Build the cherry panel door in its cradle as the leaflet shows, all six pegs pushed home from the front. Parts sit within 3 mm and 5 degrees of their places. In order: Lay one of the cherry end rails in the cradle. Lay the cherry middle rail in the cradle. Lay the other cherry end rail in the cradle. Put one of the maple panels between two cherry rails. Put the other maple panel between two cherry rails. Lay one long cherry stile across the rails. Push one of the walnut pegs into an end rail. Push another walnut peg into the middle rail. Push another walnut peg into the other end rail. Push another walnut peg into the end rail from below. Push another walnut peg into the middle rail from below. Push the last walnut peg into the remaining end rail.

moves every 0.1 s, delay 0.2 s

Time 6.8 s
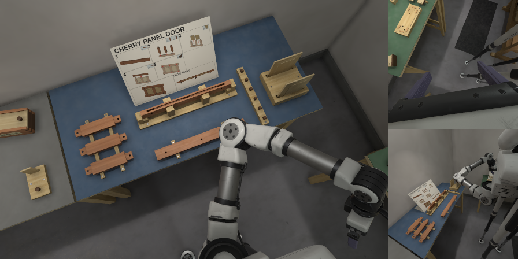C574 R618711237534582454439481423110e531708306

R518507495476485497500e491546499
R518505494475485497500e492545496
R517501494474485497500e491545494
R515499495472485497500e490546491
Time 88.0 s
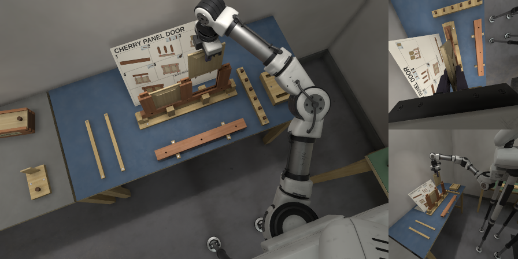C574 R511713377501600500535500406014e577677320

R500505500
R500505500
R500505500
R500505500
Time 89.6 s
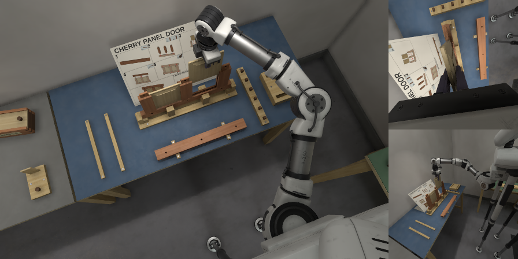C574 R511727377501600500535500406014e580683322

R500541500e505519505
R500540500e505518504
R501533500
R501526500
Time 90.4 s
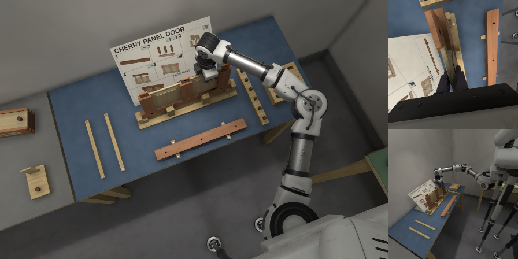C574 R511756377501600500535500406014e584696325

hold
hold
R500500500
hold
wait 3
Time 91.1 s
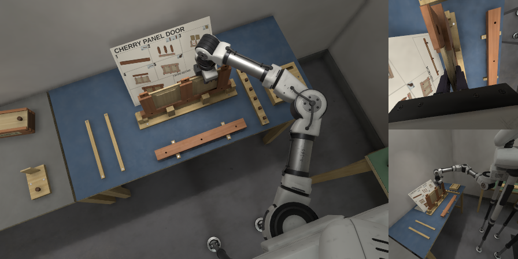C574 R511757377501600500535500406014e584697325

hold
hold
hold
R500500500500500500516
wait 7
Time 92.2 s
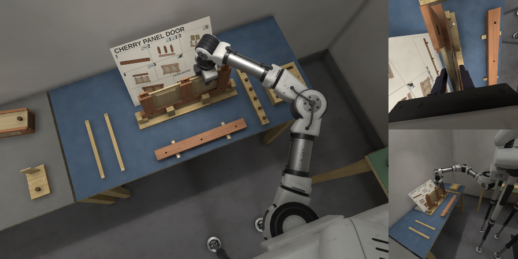C574 R511757377501600500535500406030e584697325

hold
R500492500
R500481500
R500467500
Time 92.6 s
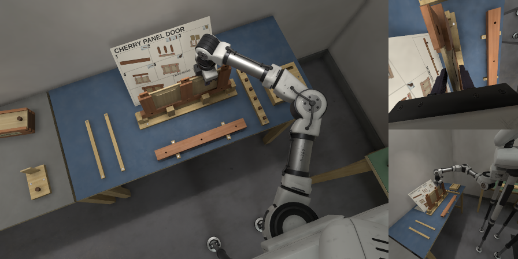C574 R511756377501600500535500406030e584696325

R501456499500500500538e496478495
R502451494e499475493
R505455487e505475491
R511478472e521484489
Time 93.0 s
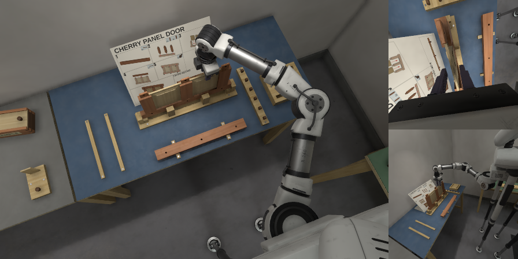C574 R512743377501600500535500406030e583692324

R515502458e534493487
R516520451e538501487
R511527451e533504488
R503534455e522508493
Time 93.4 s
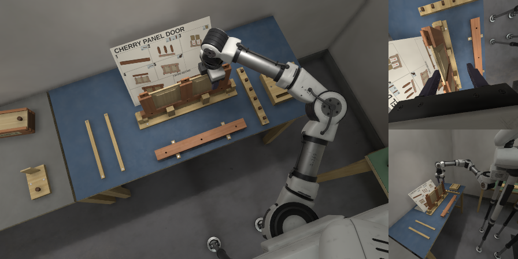C574 R516736364501600501535500406068e591684319

R495540459e511511499
R487544466e500514505
R482546470e492518510
R479547473e487519512
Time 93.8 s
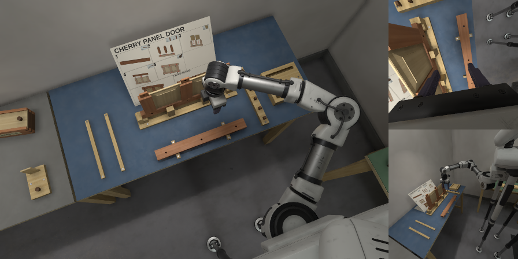C574 R516750347501600501535500406068e601687316

R478547473e484517512
R479546474
R479545474
R481542475
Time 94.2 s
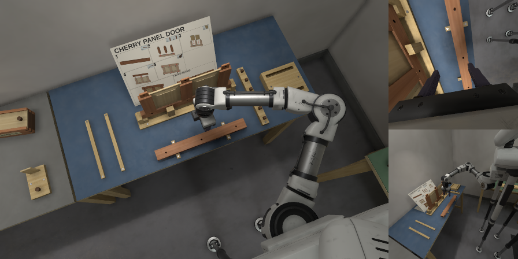C574 R507772334501600500535500406068e594696322

R482538478500500501500e482518509
R487528483
R491519489
R496509495
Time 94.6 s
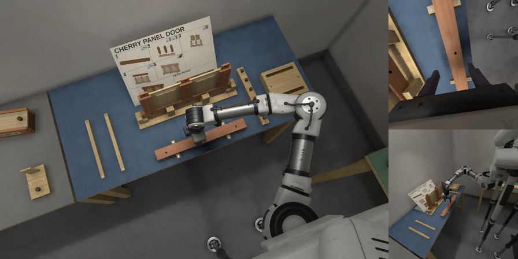C574 R500787325500600500535500406068e586704326

hold
hold
R500500500
hold
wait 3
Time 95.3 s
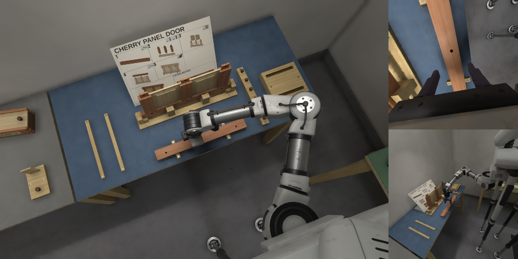C574 R499790324500600500535500406068e585705326

hold
R500511500
R501521500
R501526500
R500522500e496509502
R500513499e496505501
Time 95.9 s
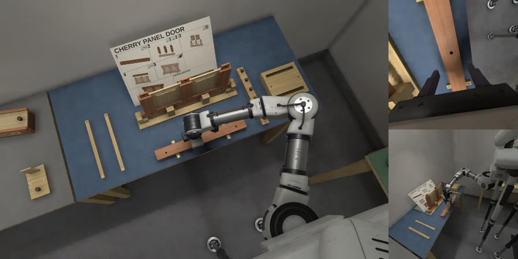C574 R499795324500600500535500406068e584708327

R500505499
hold
R500499501500500500460
R500500500500500500460
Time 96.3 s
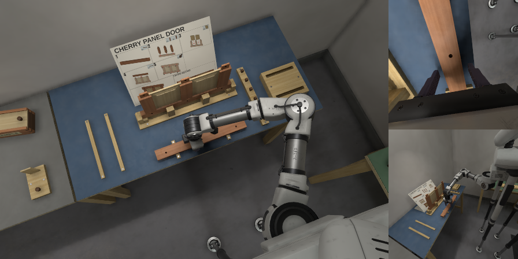C574 R499800324500600500535500406068e583711327

R500500500500500500460
hold
R500500500500500500460
R500500500500500500460
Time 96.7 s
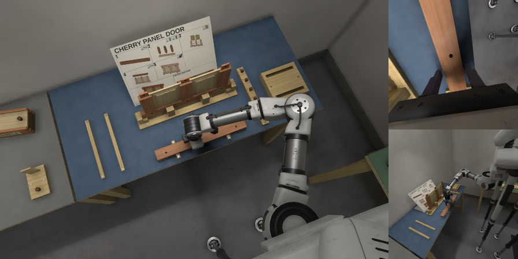C574 R499800324500600500535500406048e583711327

R500500500500500500490
R500500500500500500490
R500500500500500500490
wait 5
R500490500
R500478500
R499463502501500500500e504478497
R498453506504500501500e505470495
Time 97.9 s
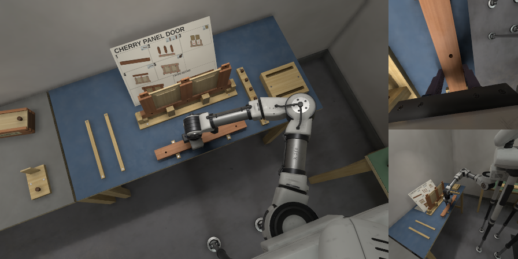C574 R499796324500600500535500406044e584709327

R494447516511500504500e507466493
R491447526517500506500e507465491
R488447532521500508500e506466490
R487447534522500508500e506471490
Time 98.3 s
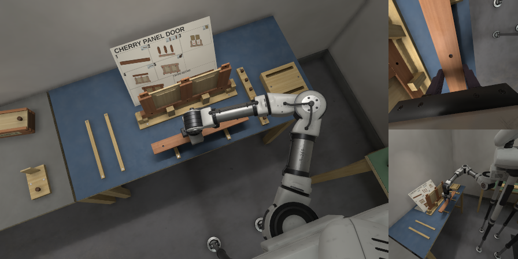C574 R497779328496599510535511407044e586700325

R487446533523500509500e508485493
R488446534523500509500e508490494
R488446533523500509500e507497497
R488447533523500508500e504501499
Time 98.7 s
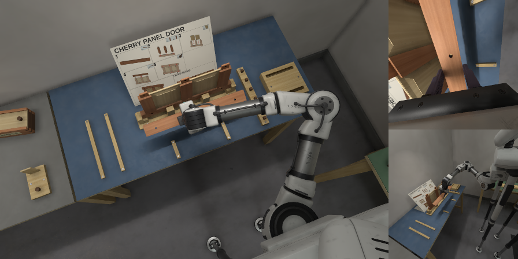C574 R491754343483588544531547417044e590688321

R487454534521501508500
R487463536517501507500
R486474536513500505500
R487485534509500503500e491498502
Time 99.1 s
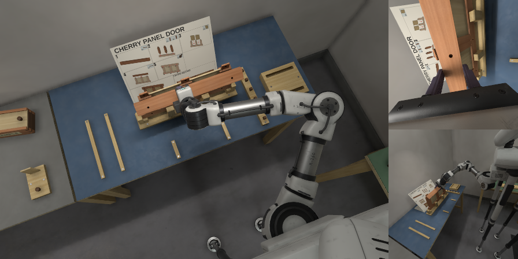C574 R486735358475570567524571434044e590688321

R489492528506500502500
R492495521504500501500
R496498511
R499499504
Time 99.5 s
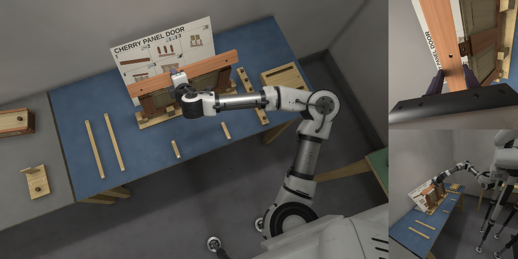C574 R482731369473563573522578441044e587688322

hold
R500499500501500500500
R500500499
hold
hold
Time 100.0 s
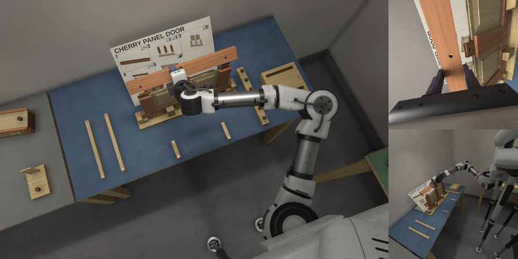C574 R481730371473562574522578442044e587688322

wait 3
R500500500
R500502500
R500504500
R500504499
R500504499
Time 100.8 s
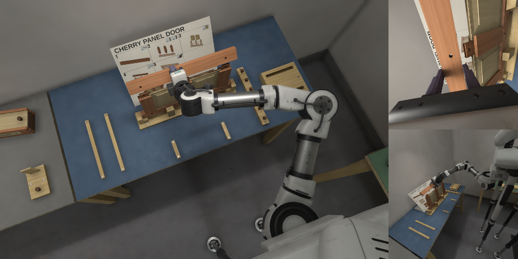C574 R481731370473562574522579442044e587688322

R501504499501499500500
R501503499
R502501497
R502500495
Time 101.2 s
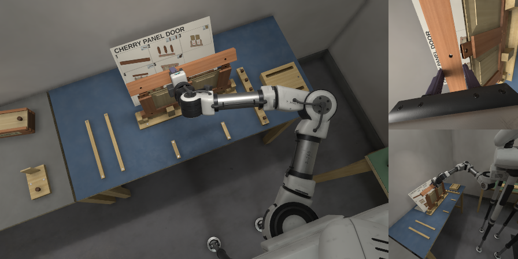C574 R481733370472561574522579443044e588690322

R503500494
R502499495502500501500
R502499496507500503500
R501499497510500504500
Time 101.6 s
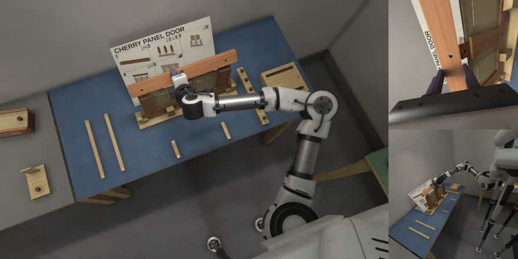C574 R482733368472561574522579443044e589690322

R501500497511500504500
R501499498512500504500e502502500
R501500498512500504500
R501499497512500504500
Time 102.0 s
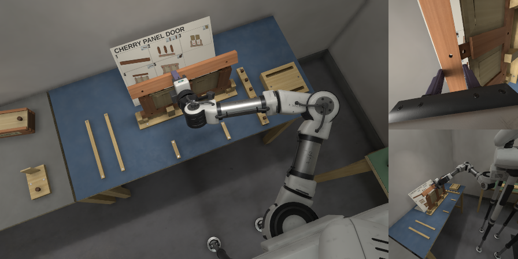C574 R483733367469551580518586452044e590692322

R501500497511500504500
R501499497511500504500
R501500498511500504500
R501500498511500504500
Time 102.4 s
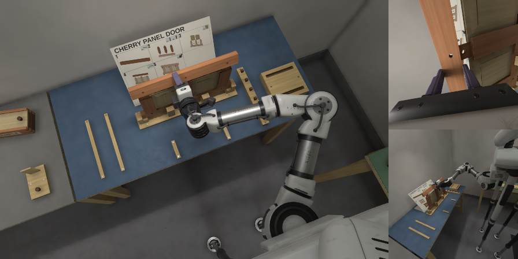C574 R483733366467535588513594467044e590694323

R500500498510500504500
R500500498510500504500
R501501499509500503500
R501501500508500503500
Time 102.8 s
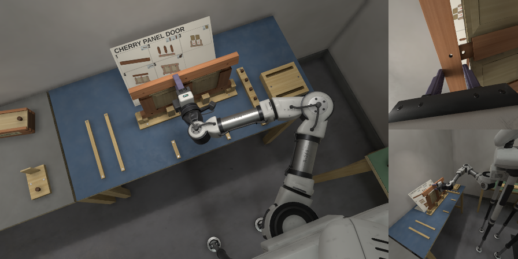C574 R483733365465518592506598483044e589700324

R501501500508500503500e496505502
R500501500508500502500
R499501501506500502500
R499503502504500501500
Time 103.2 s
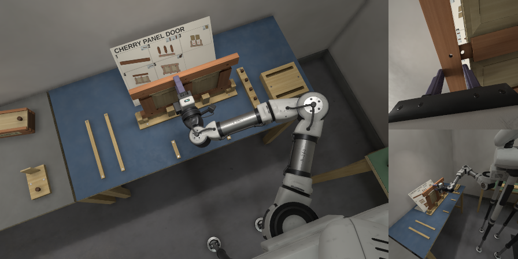C574 R483734365464505593502600495044e588702325

R500504501
R500505500
R500505500
R500505500
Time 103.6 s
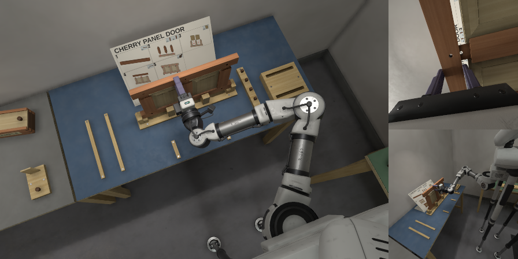C574 R483735366464500593501600500044e587704326

R501505500
R501505500
R500505501
R500505501
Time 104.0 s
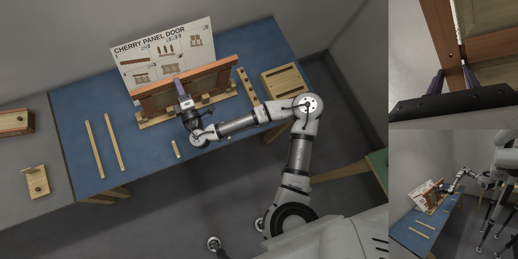C574 R483737366464500593501600500044e587706326

R500505500
R500505500
R500505500
R500504500
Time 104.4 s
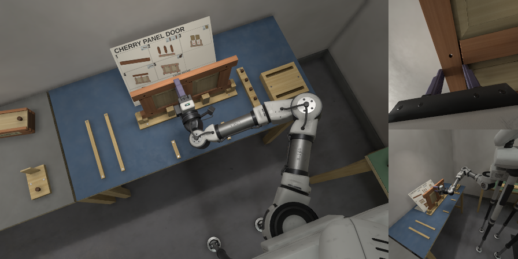C574 R483739366464500593501600500044e587707326

hold
R500500501
hold
R500500500500500500500
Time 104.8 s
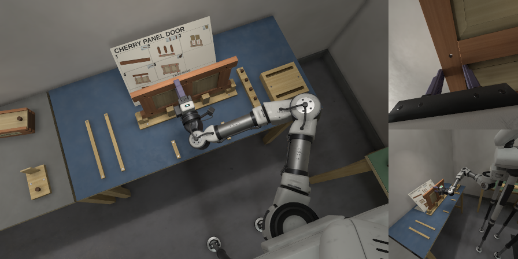C574 R483740366464499593501600501044e586708326

hold
hold
hold
R501500501500500500512
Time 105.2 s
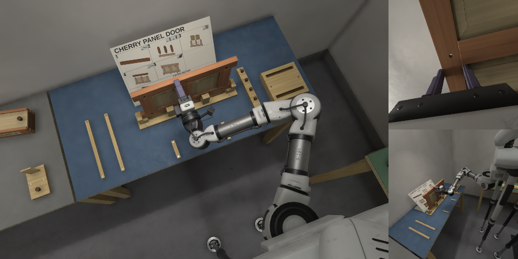C574 R483740366464500593501600500044e587708326

hold
hold
hold
hold
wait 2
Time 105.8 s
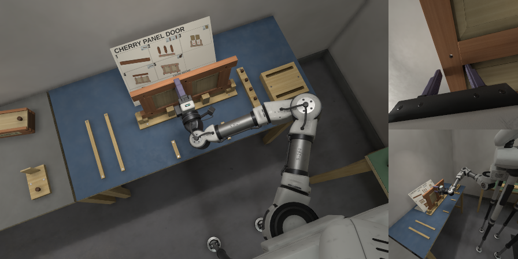C574 R483740366464500593501600500056e587708326

hold
R503500491
R508501482499500500474
R517505473496500499500
R527510472492500498500e521496492
R538518481486499495500e538490484
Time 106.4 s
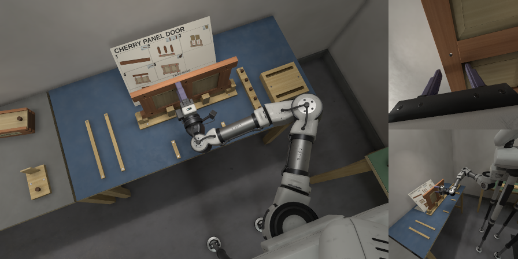C574 R486741361464501593501600499056e588708326

R547526493480499493500e552483476
R551530499476499492500e559479468
R552531499475499492500e553474463
R551532499474499492500e548470459
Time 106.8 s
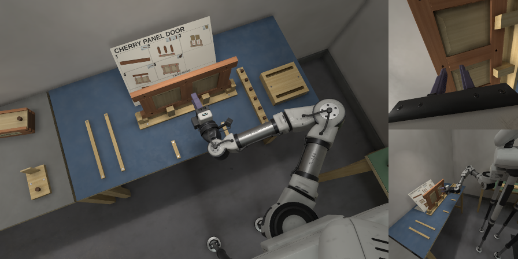C574 R502749355465524590508597478030e603705320

R552531499475499492500e539464458
R552531498475499492500e533470459
R553530498475499491500e530482462
R553530498474499492500e527494466
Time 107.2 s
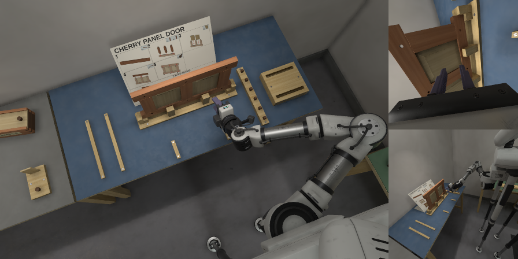C574 R526763354469561573520579442030e625691300

R553529498475499492500e522501472
R552529497475499492500e516502479
R552529496475498492500e513508485
R553528496474498492500e508509492
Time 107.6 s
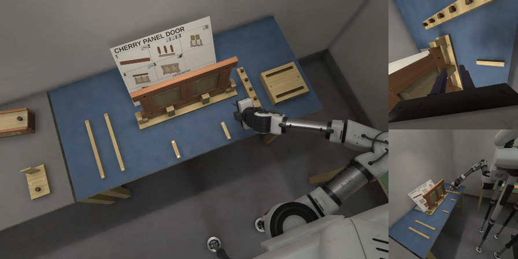C574 R548775353477585547528552419030e635690288

R552527496474498492500
R548525496476499493500
R542522495479499493500
R532516496485499495500
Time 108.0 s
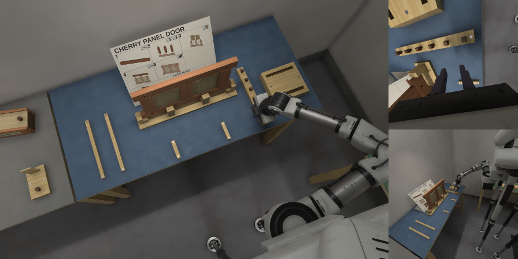C574 R567785352485597517533522408030e637693286

R522510498490499496500
R512505499495500498500
R504502500498500499500e497496503
Re498496502
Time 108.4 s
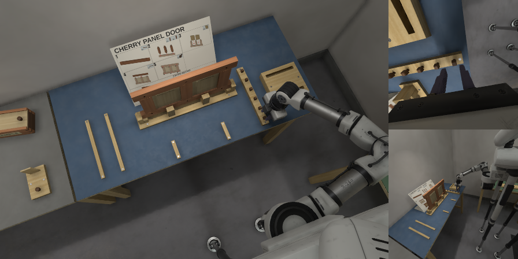C574 R579791350491600498535501406030e637697288

hold
hold
hold
hold
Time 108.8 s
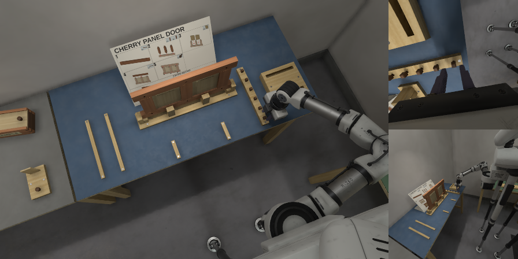C574 R579791350491600497535500406030e637696289

hold
R501508499500500499500
R501516498500500498500
R501519499
R501516500
R501510500
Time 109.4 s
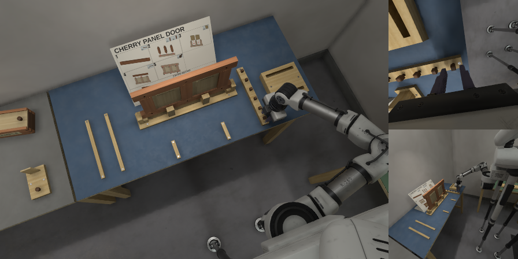C574 R579795350493600497535500406030e637698290

hold
hold
R500500500500500500470
hold
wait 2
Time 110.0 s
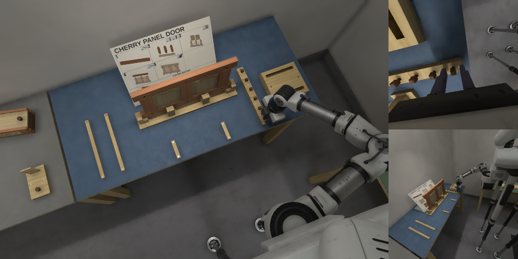C574 R579799350493600497535500406030e637701291

hold
hold
hold
hold
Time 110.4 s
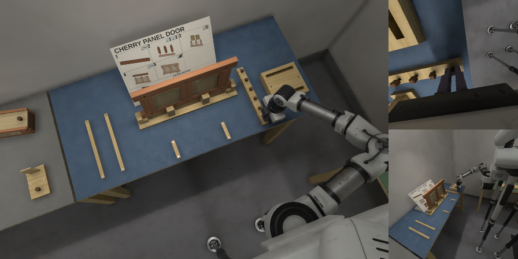C574 R579799350493600497535500406011e637701291

R500489500
R499478500501499499500e499484496
R496466502506495497500e497473494
R490461504511491495500e496470492
R485464507518485492500e499481492
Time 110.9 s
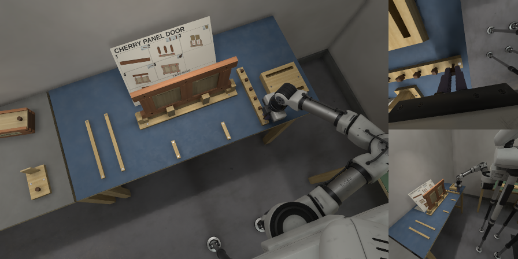C574 R579791350494600500537502407011e636695289

R481472509523481489500e503497494
R479475511526479488500e504503496
R477475512527479488500
R476474511527479488500e499498501
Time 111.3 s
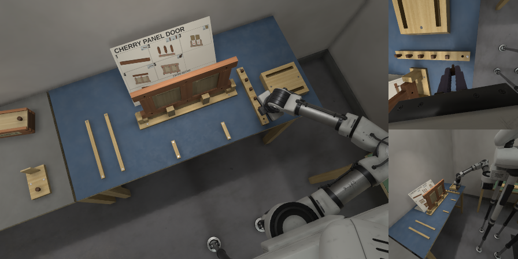C574 R573779353504597524557518420011e636690287

R475474510527478488500e503508501
R476473511527478489500
R476472511527479489500
R474472509527479488500
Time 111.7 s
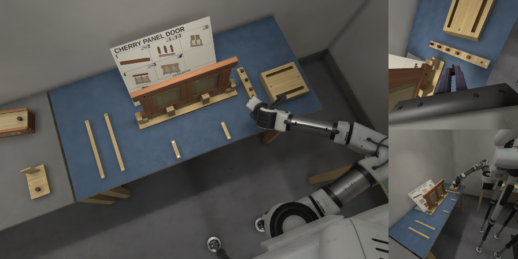C574 R562767358505577564584532456011e637692287

R473472508528479488500
R473471508527479488500
R473471507527478488500
R473470506527478488500
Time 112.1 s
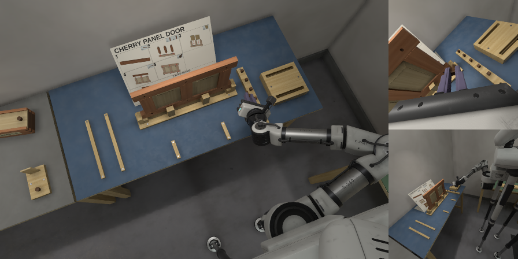C574 R552757361495552585596527489011e635691289

R473472506526479489500
R474475513522483491500
R476480520517487493500
R482487523510492496500
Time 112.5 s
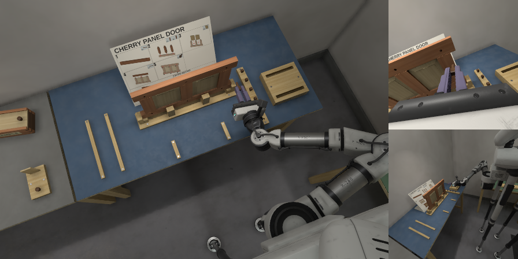C574 R540744365472519594596506528011e635694290

R489494520
R495497512
R498499504
hold
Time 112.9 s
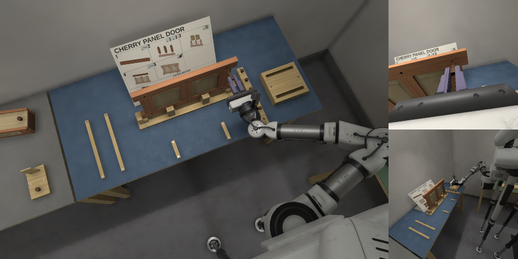C574 R535741373465512593594500535011e633695294

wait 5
R500500501
R499500503
R498500504
R497499504
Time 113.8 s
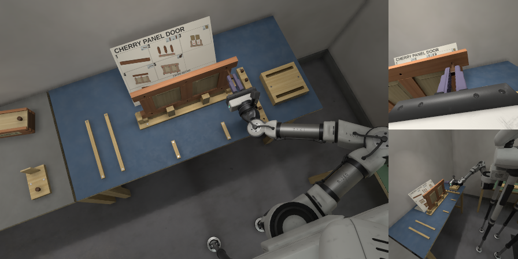C574 R535741373466512593594500535011e632695294

R497499504
R498500505
R498501505
R498501505
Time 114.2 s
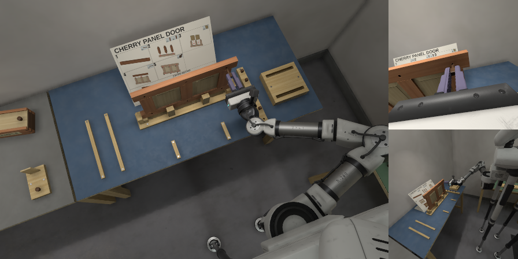C574 R533741375466512593594500535011e631695296

R498500505
R498500506
R498500506
R498501506
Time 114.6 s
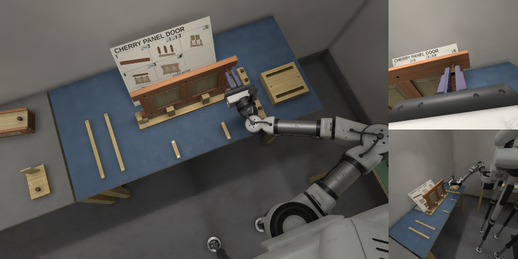C574 R533741377466511593594500535011e630695297

R498501505
R498501505
R498501505
R498501505
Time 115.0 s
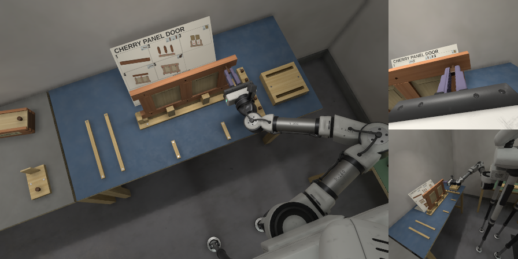C574 R532741379465511593594500535011e629696298

R498501505
R498501506
R498501506
R498501505499500499500
